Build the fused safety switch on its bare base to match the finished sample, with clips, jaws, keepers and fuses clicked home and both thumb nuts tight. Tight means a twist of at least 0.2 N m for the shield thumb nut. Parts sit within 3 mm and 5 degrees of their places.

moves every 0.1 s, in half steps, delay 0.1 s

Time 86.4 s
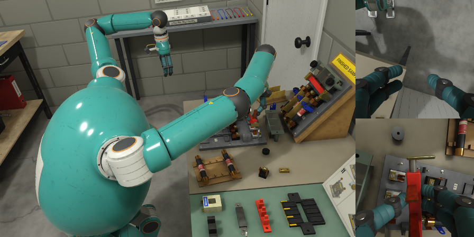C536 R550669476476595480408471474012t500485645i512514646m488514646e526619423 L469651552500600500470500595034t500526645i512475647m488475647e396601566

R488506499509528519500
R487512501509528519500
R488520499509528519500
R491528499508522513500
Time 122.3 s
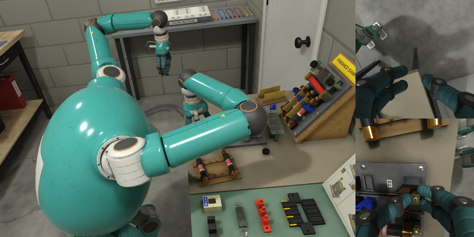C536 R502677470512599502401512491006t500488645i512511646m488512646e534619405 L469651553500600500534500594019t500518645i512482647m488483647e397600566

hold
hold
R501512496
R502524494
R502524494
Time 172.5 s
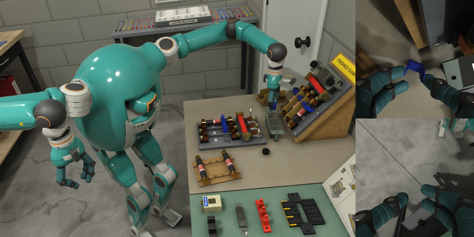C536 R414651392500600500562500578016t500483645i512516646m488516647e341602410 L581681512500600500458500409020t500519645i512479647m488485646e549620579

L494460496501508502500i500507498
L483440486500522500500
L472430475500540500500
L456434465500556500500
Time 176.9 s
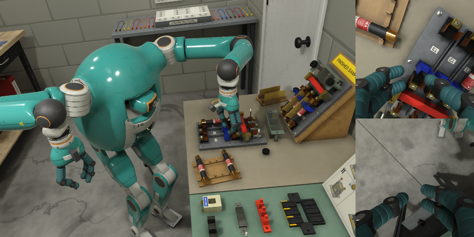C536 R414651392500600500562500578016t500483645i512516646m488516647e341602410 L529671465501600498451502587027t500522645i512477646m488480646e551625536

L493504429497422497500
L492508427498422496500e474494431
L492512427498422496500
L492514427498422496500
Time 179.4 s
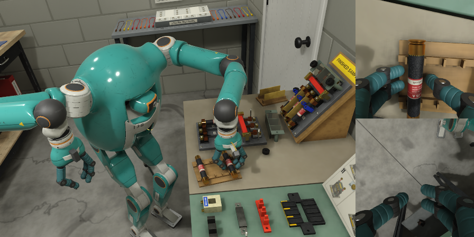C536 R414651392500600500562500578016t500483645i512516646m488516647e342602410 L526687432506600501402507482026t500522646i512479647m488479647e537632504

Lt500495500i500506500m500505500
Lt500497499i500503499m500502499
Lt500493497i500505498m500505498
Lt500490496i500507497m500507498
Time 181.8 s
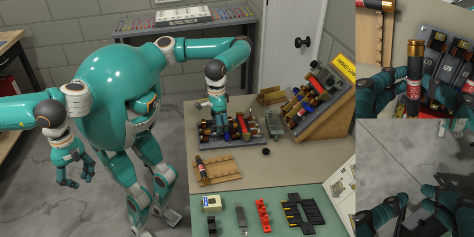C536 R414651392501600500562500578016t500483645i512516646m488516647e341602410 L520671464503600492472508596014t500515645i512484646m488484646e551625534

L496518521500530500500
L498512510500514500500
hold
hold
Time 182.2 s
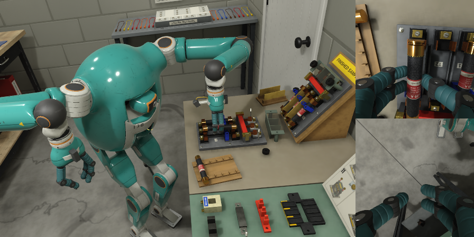C536 R414651392501600500562500578016t500483645i512516646m488516647e341602410 L519674470500600492498508600014t500515645i512484646m488484646e552627540

L499506498502500499500
L498514496
L499520498500500504500e500506504
L500522500499500507500
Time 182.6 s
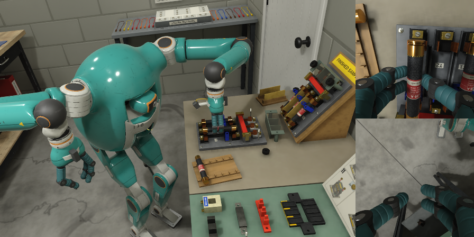C536 R414651392501600500562500578016t500483645i512516646m488516647e341602410 L518676469500600493498507600014t500515645i512484646m488484646e552628539

L501520502
L500520500501500502500
L502512499
L504508500
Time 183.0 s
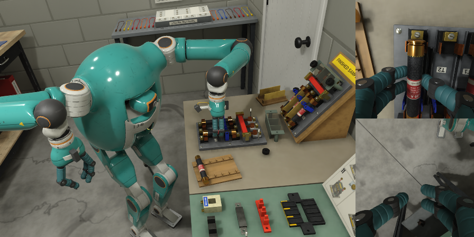C536 R414651392500600500562500578016t500483645i512516646m488516647e341602410 L518681469497600493498507600014t500515645i512484646m488484646e552630540

L504506500498500496500
L500508500499500494500
L497508499500500491500
L497506499500500491500
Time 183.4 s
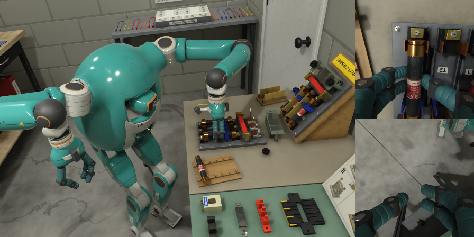C536 R414651392500600500562500578016t500483645i512516646m488516647e341602410 L519682469500600493498507600014t500515645i512484646m488484646e552631540

L500504500499500494500
L500502500
hold
hold
Lt500495499i500504499m500504499
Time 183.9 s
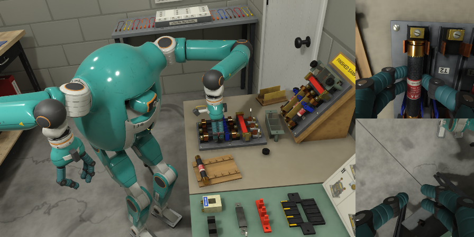C536 R414651392501600500562500578016t500483645i512516646m488516647e341602410 L519683469504600492498508600014t500515645i512485646m488484646e552631539

Lt500499500i500501500m500500501
Lt500501500i500498500m500498500
Lt500503500i500497500m500497500
Lm500498499
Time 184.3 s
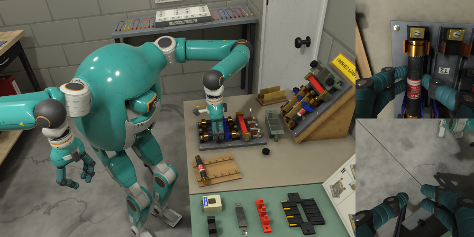C536 R414651392501600500562500578016t500483645i512516646m488516647e341602410 L519683469504600492498508600016t500517646i512483647m488483647e552631539

hold
hold
hold
L500498500t500501500
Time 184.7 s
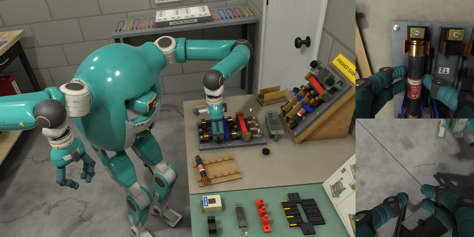C536 R414651392500600500562500578016t500483645i512516646m488516647e341602410 L519683469504600492498508600021t500519646i512481646m488482646e552631539

L500492500
L500490500t500495500i500505500m500504501
hold
Li500505500m500504500
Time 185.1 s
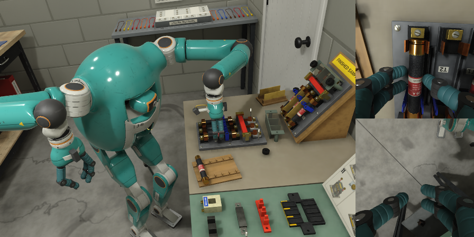C536 R414651392500600500562500578016t500483645i512516646m488516647e341602410 L519682469504600492498508600020t500519646i512482646m488482646e552630539

Lt500493497i500505498m500505498
Lt500479489i500515493m500515493
Lt500471483i500522489m500522489
L500502500t500474486i500520491m500519491
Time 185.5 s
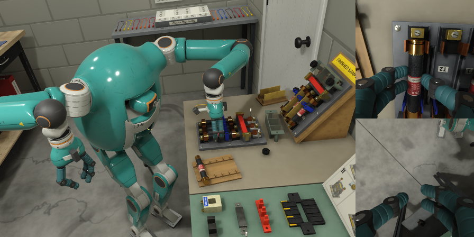C536 R414651392500600500562500578016t500483645i512516646m488516647e341602410 L519682469504600492498508600014t500516645i512484646m488485646e552630539

L500508500t500474486i500522491m500521491
L500512500t500472485i500523490m500522490
L500518500t500472484i500524489
L500522500
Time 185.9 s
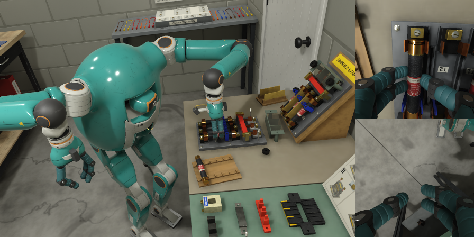C536 R414650392501600500562500578016t500483645i512516646m488516647e341602410 L519682469504600492498508600013t500515645i512485646m488485646e552630539

L500526500
L500528500t500470483m500524489
L500530500t500468481i500527487m500526488
Lt500465478i500530485m500529486
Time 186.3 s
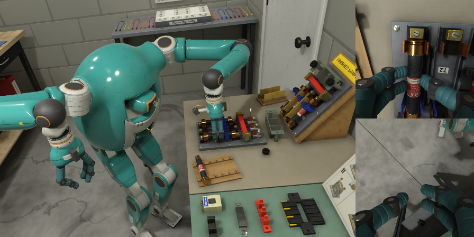C536 R413651392501600500562500578016t500483645i512516646m488516647e341602410 L519682469504600492498509600013t500514644i512484646m488484646e552631539

L501528497t500465478m500530485
hold
Lt500465478
hold
L501522497t500481491i500517494m500516494
L501512497t500500499i500501500m500501500
L501506497t500501500i500499500m500499500
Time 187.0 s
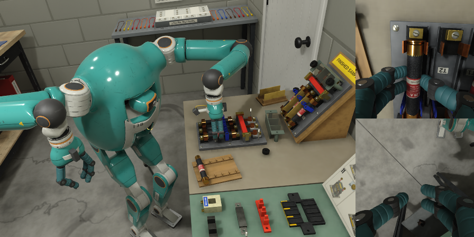C536 R413651392501600500562500578016t500483645i512516646m488516647e341602410 L519683470504600492498508600013t500514643i512484646m488484646e552631539

L501500497t500501500i500498500m500498500
L500494500m500499500
L500496500
L500504500
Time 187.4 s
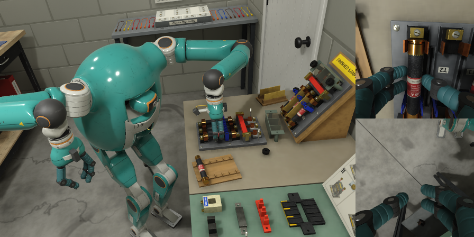C536 R414650392501600500562500578016t500483645i512516646m488516647e341602410 L519683469504600493498508600018t500517644i512482646m488482646e552631539

L499508498t500498499
L499506498
Lt500498499
Lt500504502i500504500m500503501
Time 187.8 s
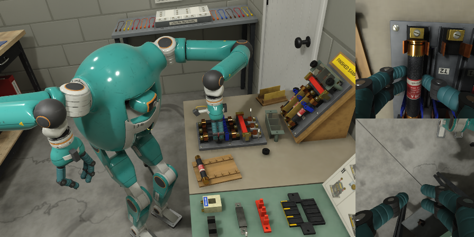C536 R414650392501600500562500578016t500483645i512516646m488516647e341602410 L519683469504600492498508600018t500518644i512483647m488483647e552631539

Lt500502501i500502499m500501500
Lt500498500i500504499m500503499
Lt500491498i500506498m500506498
Lt500490497i500507498m500507498
hold
Lt500491497i500508498m500507498
L500500500
L500498500m500507497
Lt500491497i500508497m500508497
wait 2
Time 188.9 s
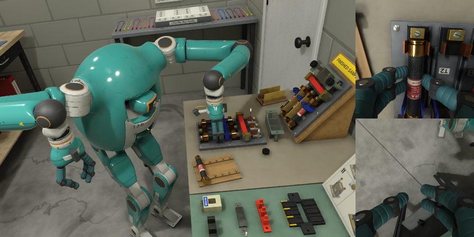C536 R414651392500600500562500578016t500483645i512516646m488516647e341602410 L519683469504600493498508600014t500516645i512485646m488485646e552631539

Lt500496499i500504499m500504499
Lt500501500i500501500m500501500
Lt500502500i500498500m500498500
L500498500t500503500i500497500m500497500
Lt500503500i500497500m500497500
hold
Lt500501500i500497500m500498500
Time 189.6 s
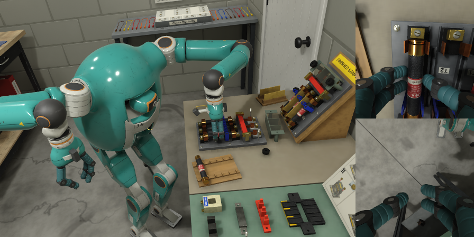C536 R414651392501600500562500578016t500483645i512516646m488516647e341602410 L519683469504600492498508600020t500519645i512483647m488483647e552631539

Lt500501500m500498500
L500490500
L500470500
L499454498500496500500t500503501i500497500m500497500
L497446493500490500500
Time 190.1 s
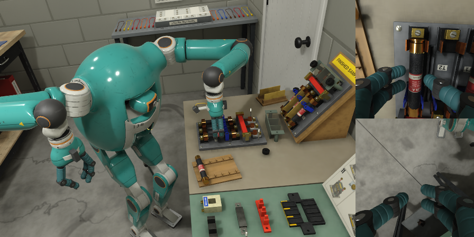C536 R414651392500600500562500578016t500483645i512516646m488516647e341602410 L519679469504600492498508600025t500521645i512479647m488480647e552630539

L491454480500476500500t500502500
L483472461500458500500e487478451
L478490449501442502500
L474498439501430502500
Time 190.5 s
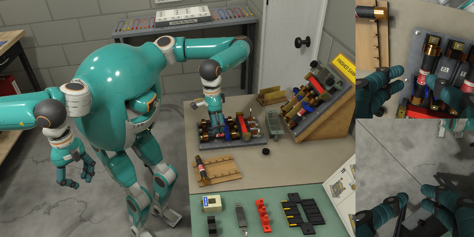C536 R414651392500600500562500578016t500483645i512516646m488516647e341602410 L516671463505600493475508596030t500524645i512477647m488477647e551625533

L475502437500426500500
L474504435500424500500
L472508436498424501500
L470510437498424501500
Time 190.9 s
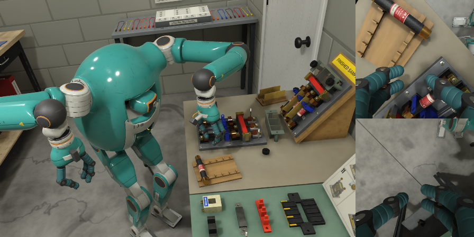C536 R414651392500600500562500578016t500483645i512516646m488516647e341602410 L511671450507600497428507569030t500524645i512477647m488477647e545624517

L472512436498424501500e460498439
L474514435497424499500e457498440
L474518439497428499500e456504445
L475520443497432499500e457508451
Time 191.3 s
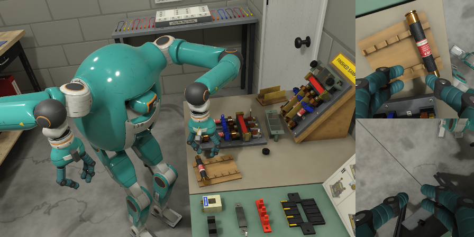C536 R414651392500600500562500578016t500483645i512516646m488516647e342602410 L506673438507600500404507526030t500524645i512477647m488477647e536624503

L481522456498446501500
L487522471498464501500
L493518483499480498500
L497508493499492498500
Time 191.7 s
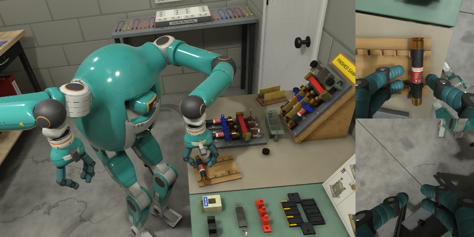C536 R414651392500600500562500578016t500483645i512516646m488516647e341602410 L501679428507600502401507485030t500524645i512477647m488477647e528626495

hold
hold
hold
L502510504498500501500
L501522506
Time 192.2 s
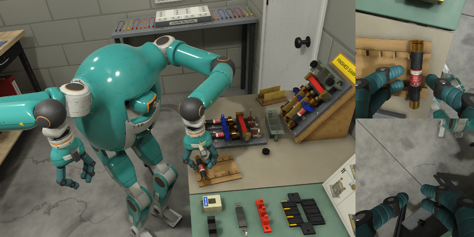C536 R414651392501600500562500578016t500483645i512516646m488516647e341602410 L501679427507600502402507483030t500524645i512477647m488477647e527627494

L501534506
L501536502
L500526500
L500514500
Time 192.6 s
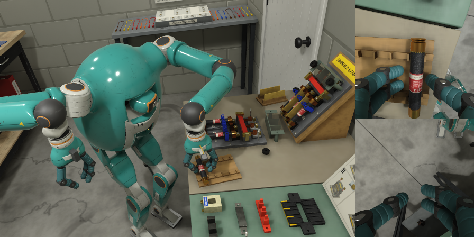C536 R414651392500600500562500578016t500483645i512516646m488516647e341602410 L501685428507600501402507483030t500524645i512477647m488477647e528631495

L500506500
hold
hold
Lt500495500i500506500m500505500
hold
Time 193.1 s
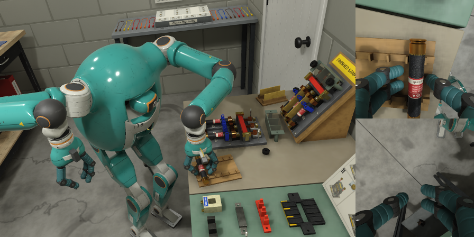C536 R414651392501600500562500578016t500483645i512516646m488516647e341602410 L501687428507600501402507483030t500524645i512477647m488477647e528632495

Li500506500m500505500
Lt500495500i500505500m500506500
Lt500498499i500502499m500502499
Lt500494498i500505498m500505498
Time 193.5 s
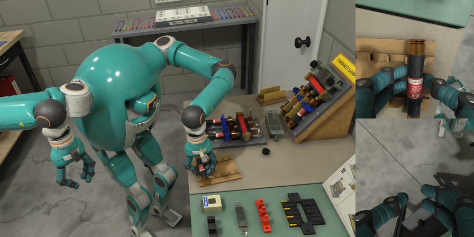C536 R414651392500600500562500578016t500483645i512516646m488516647e341602410 L501687428507600501402507483020t500519645i512483647m488482647e528632495

Lt500491496i500508497m500507497
Lt500490496i500508497m500508497
Lt500491497m500507498
hold
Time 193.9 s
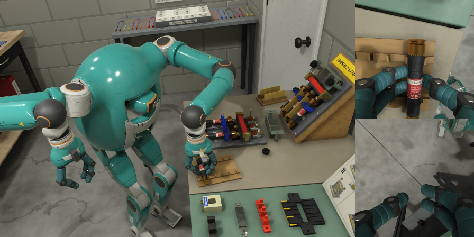C536 R414651392500600500562500578016t500483645i512516646m488516647e341602410 L501687428507600501402507483014t500516644i512485646m488485646e528632495

hold
L500482500
L502464504500504500500
L506456519498518501500
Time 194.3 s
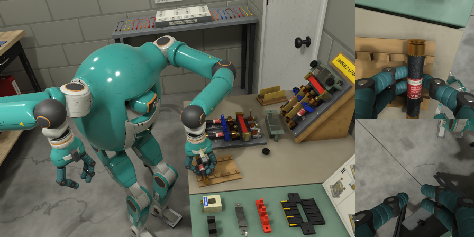C536 R414651392500600500562500578016t500483645i512516646m488516647e341602410 L501686428507600501402507483014t500516645i512485646m488485646e528631495

L512460538501534502500
L519464555500550500500e542476547
L524468566500562500500
L525472572500570500500
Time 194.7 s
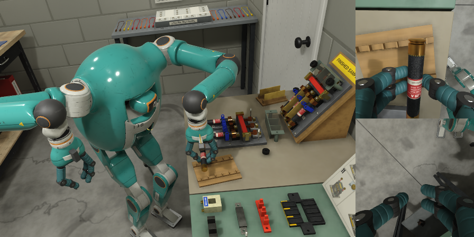C536 R414651392501600500562500578016t500483645i512516646m488516647e341602410 L503678433507600500400507500014t500516645i512485646m488485646e534627501

L526478574501570502500
L526482574501570502500
L526484574500570500500
L526488574502570499500
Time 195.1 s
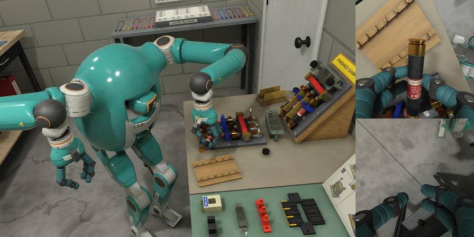C536 R414651392501600500562500578016t500483645i512516646m488516647e341602410 L509672451505600495416507554014t500516645i512485646m488485646e545625517

L526492574502570499500
L526496574500570500500e525496583
L525498572500570500500e521496583
L522504565500564500500e516502576
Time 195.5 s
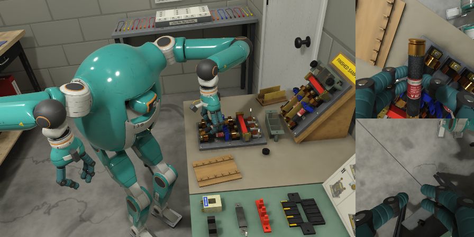C536 R414651392501600500562500578016t500483645i512516646m488516647e341602410 L514670467503600493455508589014t500516645i512485646m488485646e551624534

L518512556503556501500e511508565
L515518539502538499500e506506548
L510520522500522500500
L502514510501510502500
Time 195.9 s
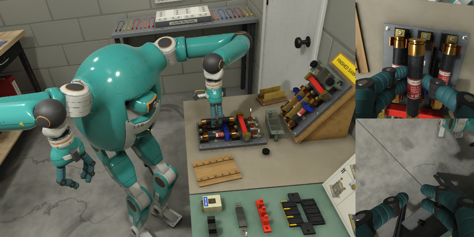C536 R414650392501600500562500578016t500483645i512516646m488516647e341602410 L518672479500600492493508599014t500516645i512485646m488485646e553625548

L501504502
L500500500502500499500
hold
hold
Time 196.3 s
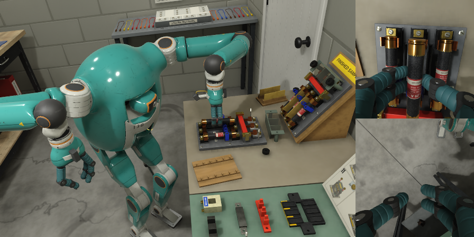C536 R414651392501600500562500578016t500483645i512516646m488516647e341602410 L519674480499600493498507600014t500516645i512485646m488485646e553626550

L499508498
L497514499
L498520501499498503500
L500522500498498505500
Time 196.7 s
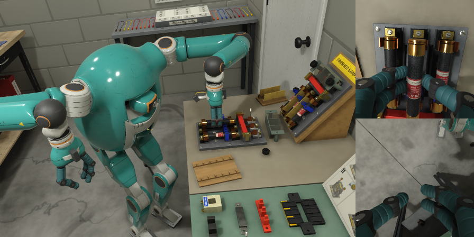C536 R414651392500600500562500578016t500483645i512516646m488516647e341602410 L518676480500600493498507600014t500516645i512485646m488485646e553627549

L500522500500500504500
L500518500
L502512499
L504506500
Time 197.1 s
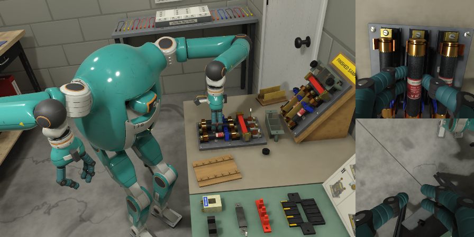C536 R414651392500600500562500578016t500483645i512516646m488516647e342602410 L518680480497600493497507600014t500516645i512485646m488485646e554630550

L504506500499500498500
L502508499499500494500
L498510501500500491500
L498508501500500489500
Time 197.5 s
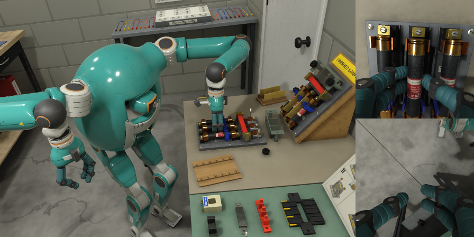C536 R414651392501600500562500578016t500483645i512516646m488516647e341602410 L519682480499600493497507600014t500516645i512485646m488485646e554630550

hold
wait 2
L499502498t500495498i500503499m500503499
Lt500499500i500500501m500501500
Lt500502500i500498500m500498500
